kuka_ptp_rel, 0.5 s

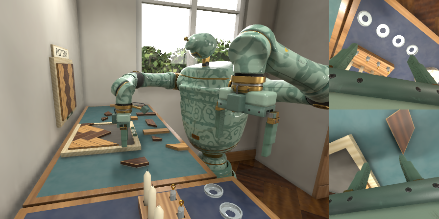R joints 108 1 -97 61 -115 103 -125, 587 21 81, -1 1 -100, 45 89 1, 64. L joints 120 73 -86 94 151 -141 78, 482 456 213, -1 0 -100, 0 100 0, 110. Torso joints 213. Base. Camera 864 680 378, -57 -79 -23, -82 58 3

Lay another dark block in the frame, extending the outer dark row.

R: PTP_REL {A1 -2.23, A2 -11.89, A3 -0.81, A4 -10.22, A5 0.30, A6 -1.02, A7 -14.44}
